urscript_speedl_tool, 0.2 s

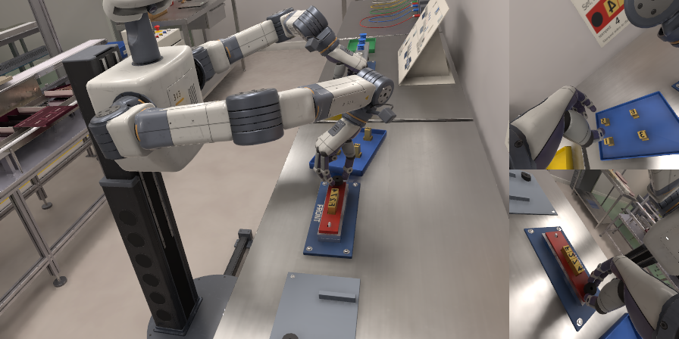R 120 553 859, 2 100 -2, -97 1 -24, 21, tips 15 28 124, 23 64 126, 7 63 126, -10 40 60, -21 40 55. L 207 451 1104, 0 100 0, -96 0 27, 22, tips 15 -21 124, 15 -73 125, 6 -43 74, -10 -40 66, -21 -39 60. Base. Camera 612, -7 51 86, 99 14 0

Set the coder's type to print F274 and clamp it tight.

speedl(in_tool([0.000, 0.000, -0.001, 0.01, 0.00, 1.99]), a=5) # right
rq_move(240) # right
set_thumb([0.000, 0.007, -0.004]) # right
set_index([0.000, 0.000, 0.000]) # right
set_middle([0.000, 0.000, 0.000]) # right
set_ring([0.000, 0.004, -0.007]) # right
set_little([-0.002, 0.005, -0.009]) # right
speedl(in_tool([0.000, 0.000, 0.000, 0.00, 0.00, 0.00]), a=5) # left
rq_move(197) # left
set_thumb([0.000, 0.000, 0.000]) # left
set_index([0.000, 0.000, 0.000]) # left
set_middle([0.000, 0.000, 0.000]) # left
set_ring([0.000, 0.000, 0.000]) # left
set_little([0.000, 0.000, 0.000]) # left
set_base([0.000, 0.000, 0.00])
